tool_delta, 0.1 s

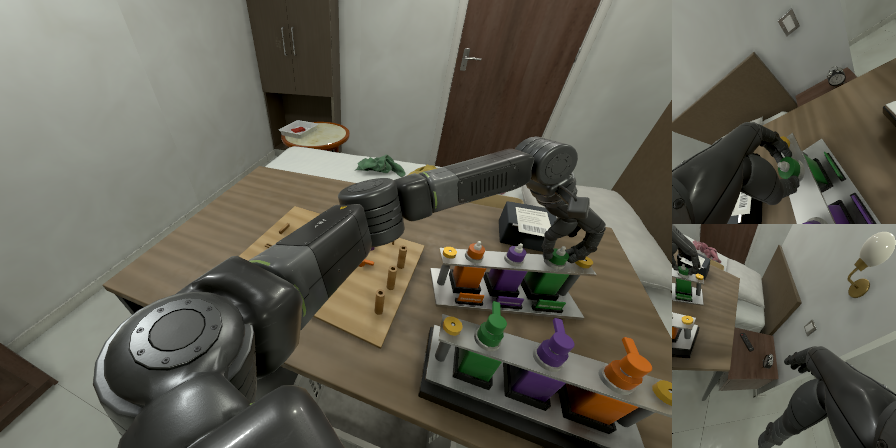R 483 207 -149, 0 100 0, 81 0 59, 96, tips 15 -12 123, 21 106 124, 4 106 125, -13 107 122, -28 104 102. L 443 417 410, 0 100 0, -99 0 13, 26, tips 18 -26 125, 24 -67 126, 6 -66 125, -9 -40 60, -21 -40 54. Base. Head 54 37. Camera 1397, -2 62 78, 100 3 0

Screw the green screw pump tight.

R500500500500500500500t500500500 L501501501500500464501t498499500i500499500m500499500r500500502l500501501 B500500500
